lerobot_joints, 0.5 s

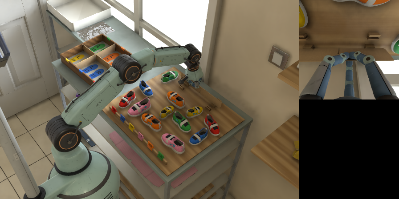R joints 96 58 50 15 59 -70, -90 -741 885, 1 -27 -96, 86 -49 14, 2, tips 0 -7 147, 7 3 146, -10 6 147. Torso joints 165. Base. Camera -960 319 2144, 53 -45 -71, -64 -77 1
{"j1.pos": 96.3, "j2.pos": 57.5, "j3.pos": 49.5, "j4.pos": 14.8, "j5.pos": 59.2, "j6.pos": -70.2, "grip.pos": 1, "thumb_x.pos": 0.0, "thumb_y.pos": -7.1, "thumb_z.pos": 146.6, "index_x.pos": 7.0, "index_y.pos": 3.4, "index_z.pos": 146.4, "middle_x.pos": -9.8, "middle_y.pos": 6.2, "middle_z.pos": 147.2, "t1.pos": 164.8, "forward.pos": 0.0, "left.pos": 0.0, "turn_left.pos": 0.0}

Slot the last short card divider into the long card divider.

{"j1.pos": 97.2, "j2.pos": 54.1, "j3.pos": 48.0, "j4.pos": 14.4, "j5.pos": 64.2, "j6.pos": -69.8, "grip.pos": 0, "thumb_x.pos": 0.0, "thumb_y.pos": -2.1, "thumb_z.pos": 144.6, "index_x.pos": 1.8, "index_y.pos": 1.4, "index_z.pos": 144.2, "middle_x.pos": -3.3, "middle_y.pos": 1.2, "middle_z.pos": 144.0, "t1.pos": 164.8, "forward.pos": 0.0, "left.pos": 0.0, "turn_left.pos": 0.0}
